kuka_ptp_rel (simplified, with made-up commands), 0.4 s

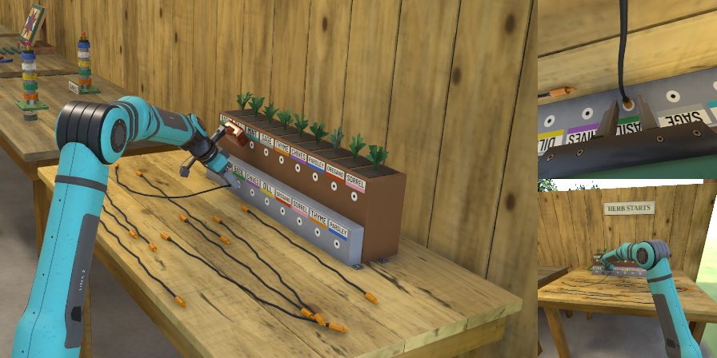R joints -49 22 87 -38 46 63, 731 618 871, 65 7 -76, -11 99 0, 30. Base. Camera -49 -1141 1547, 43 84 -32, 90 -44 5

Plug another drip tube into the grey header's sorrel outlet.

PTP_REL {A1 0.04, A2 -1.75, A3 0.87, A4 0.92, A5 -0.69, A6 -2.21}
GRIP(62.8)
